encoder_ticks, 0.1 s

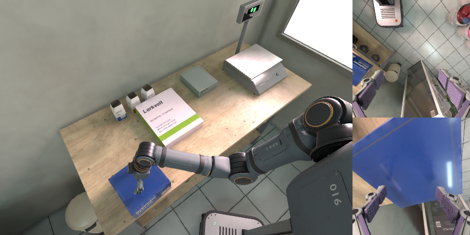R joints 23 -8 79 0 -84 -21, 606 -133 121, 31 13 -94, -38 92 1, 98. L joints -2 134 119 130 -69 22, 401 338 434, 0 0 -100, 0 100 0, 106. Torso joints 934. Camera 398 82 922, 9 -57 -82, -99 -15 0
2309,1960,2951,2049,1094,1813,98,2030,3573,3402,3522,1264,2298,106,934

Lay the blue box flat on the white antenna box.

2301,1959,2947,2045,1102,1813,98,2028,3576,3401,3524,1267,2297,106,934
